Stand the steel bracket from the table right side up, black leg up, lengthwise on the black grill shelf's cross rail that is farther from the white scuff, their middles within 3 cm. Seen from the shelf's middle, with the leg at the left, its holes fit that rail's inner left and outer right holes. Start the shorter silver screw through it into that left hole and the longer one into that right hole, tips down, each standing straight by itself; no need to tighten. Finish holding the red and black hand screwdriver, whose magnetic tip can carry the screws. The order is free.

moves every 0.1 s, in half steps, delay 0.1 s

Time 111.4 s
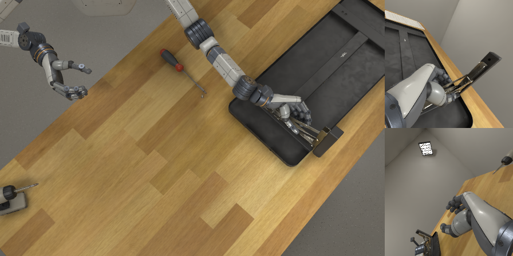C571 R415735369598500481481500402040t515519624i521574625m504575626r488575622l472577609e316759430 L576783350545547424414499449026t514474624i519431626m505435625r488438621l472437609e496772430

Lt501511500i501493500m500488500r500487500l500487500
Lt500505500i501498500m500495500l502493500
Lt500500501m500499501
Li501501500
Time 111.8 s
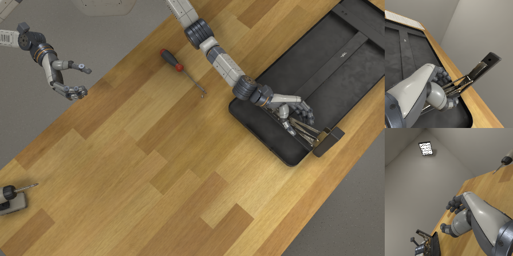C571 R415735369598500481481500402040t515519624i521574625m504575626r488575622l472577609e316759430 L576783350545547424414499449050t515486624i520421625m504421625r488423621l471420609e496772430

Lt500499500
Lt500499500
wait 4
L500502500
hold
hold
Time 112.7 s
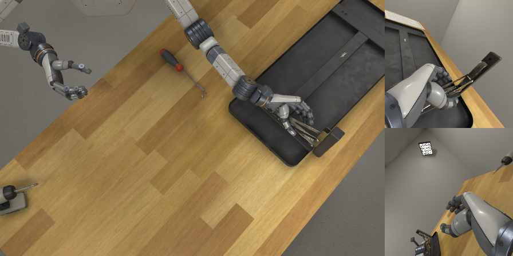C571 R415735369598500481481500402040t515519624i521574625m504575626r488575622l472577609e316759430 L576783350545547424414499449048t515485624i521421625m504421626r488422621l473419610e496772430

hold
R500496500 L500496500
R500488500e498486500 L500486500e502486500
R500474500e498472500 L500472500e502470500
R500460500e500460500 L500460500e502458500
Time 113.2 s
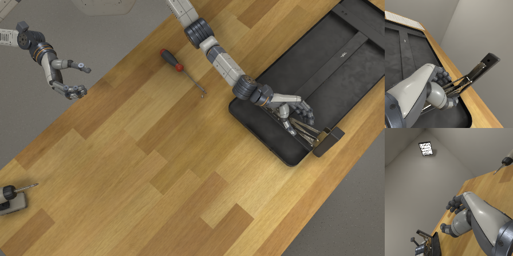C571 R415733369598500481481500402040t515519624i521574625m504575626r488575622l472577609e316757430 L576781350545547424414499449048t515485624i521421625m504421626r488422621l473419610e497771430

R500452500e500454498 L500452500e500454498
R500444500e499448496 L500444500e502452498
R500446500e500450498 L500448500e502454498
R500456500e500456500 L500456500e500456500
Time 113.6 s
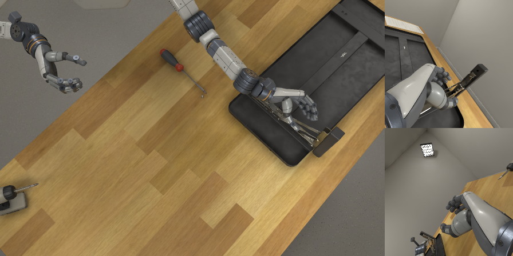C571 R415722369598500481481500402040t515519624i521574625m504575626r488575622l472577609e316747430 L576770350545547424414499449048t515485624i521421625m504421626r488422621l473419610e497761430

R500458500e500458500 L500460500e500458500
R500460500e500460500 L500460500e500458500
R500458500e500458500 L500458500e500456500
R500458500e500458500 L500458500e500456500
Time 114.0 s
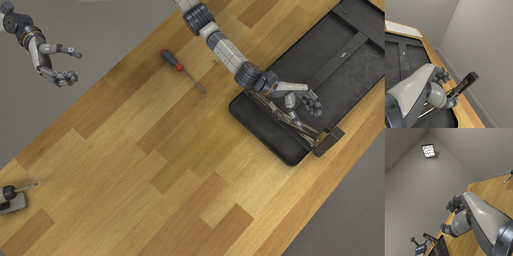C571 R415711369598500481481500402040t515519624i521574625m504575626r488575622l472577609e316735429 L576759350545547424414499449048t515485624i521421625m504421626r488422621l473419610e497749430

R500456500e500456500 L500456500e500456500
R500458500e498458500 L500458500e500458500
R500466500e498462502 L500466500e500460500
R500480500e499476504 L500480500e500470500
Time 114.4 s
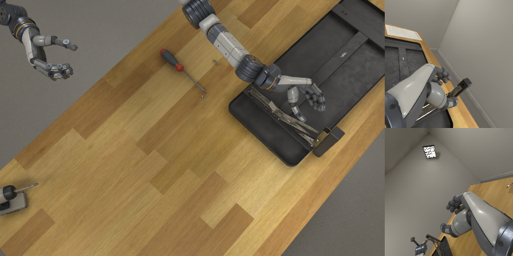C571 R415703369598500481481500402040t515519624i521574625m504575626r488575622l472577609e316728429 L576751350545547424414499449048t515485624i521421625m504421626r488422621l473419610e497742430

hold
hold
hold
hold
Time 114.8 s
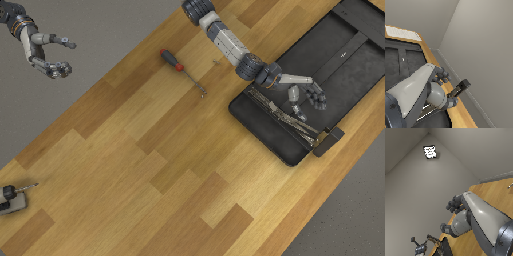C571 R415702369598500481481500402040t515519624i521574625m504575626r488575622l472577609e316725430 L576750350545547424414499449048t515485624i521421625m504421626r488422621l473419610e497738430

hold
L476520524512498496500
L451540547521498490500
L440550556523500490500
L440550556523498490500
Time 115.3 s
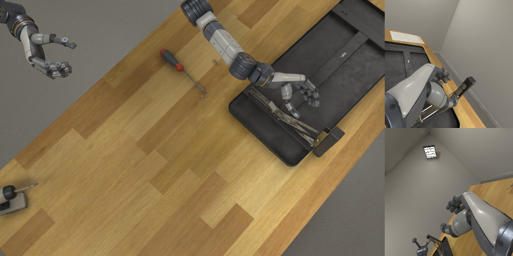C571 R415701369598500481481500402040t515519624i521574625m504575626r488575622l472577609e316725430 L571754355547551428415506448048t515485624i521421625m504421626r488422621l473419610e495745435

L442550554523498490500
L440550555523498490500
L440550555525498490500
L444552554525498490500
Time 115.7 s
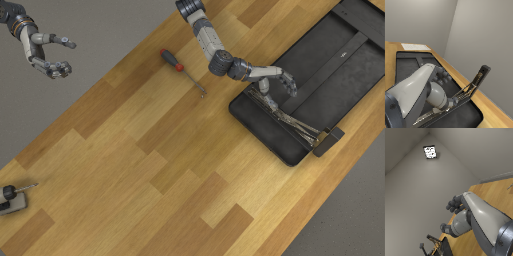C571 R415701369598500481481500402040t515519624i521574625m504575626r488575622l472577609e316725430 L558765368552559438416521450048t515485624i521421625m504421626r488422621l473419610e489757447

L449552549521498490500e482526552
L456552542517500491500
L470550529512500496500
L483546519504500499500
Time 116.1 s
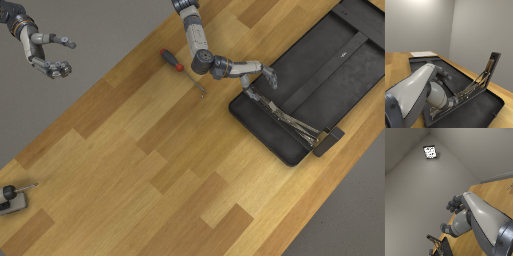C571 R415701369598500481481500402040t515519624i521574625m504575626r488575622l472577609e316725430 L547776379557563448419535453048t515485624i521421625m504421626r488422621l473419610e485763458

L490544512
L491542510
L495526507
hold
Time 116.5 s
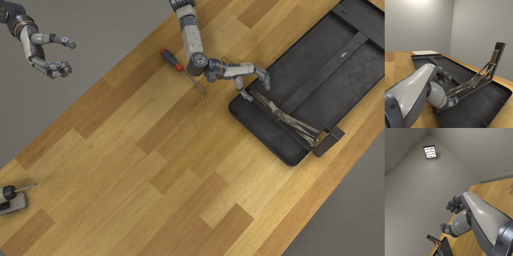C571 R415701369598500481481500402040t515519624i521574625m504575626r488575622l472577609e316725430 L544787382557564449419536454048t515485624i521421625m504421626r488422621l473419610e482766462

L502500500
hold
hold
L505502503
L507504507
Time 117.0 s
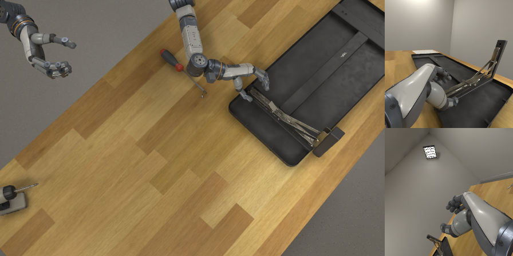C571 R415701369598500481481500402040t515519624i521574625m504575626r488575622l472577609e316725430 L544787382557564449419536454048t515485624i521421625m504421626r488422621l473419610e482765461

L507504507
L505502505
L505500505
L505500505
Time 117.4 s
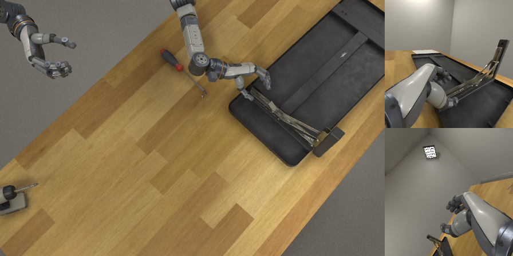C571 R415701369598500481481500402040t515519624i521574625m504575626r488575622l472577609e316725430 L546788384557564449419536454048t515485624i521421625m504421626r488422621l473419610e483765463

hold
L502500502
hold
hold
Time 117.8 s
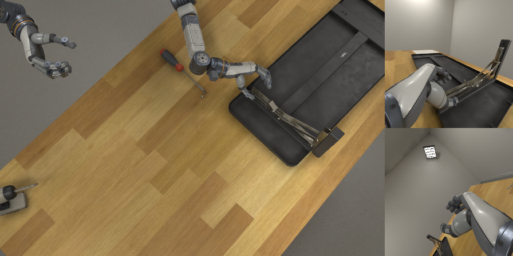C571 R415701369598500481481500402040t515519624i521574625m504575626r488575622l472577609e316725430 L546788384557564449419536454049t515485624i521421625m504421626r488422621l473419610e483765463

hold
hold
L502500502
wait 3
L500500502
hold
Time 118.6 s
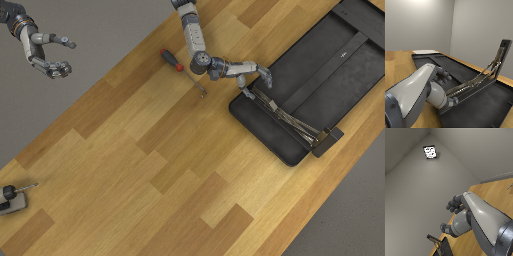C571 R415701369598500481481500402040t515519624i521574625m504575626r488575622l472577609e316725430 L547788385557564449419536454049t515485624i521421625m504421626r488422621l473419610e483765463

L498500502
hold
hold
hold
L502500500
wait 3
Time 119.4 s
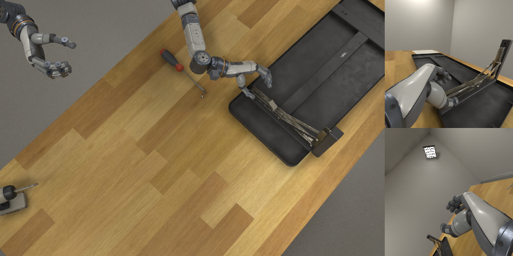C571 R415701369598500481481500402040t515519624i521574625m504575626r488575622l472577609e316725430 L547788385557564449419536454049t515485625i521421625m504421626r488422621l473419610e483765464

hold
L497500496t500499500
L493500497
L483502509
L475504522
L473506531
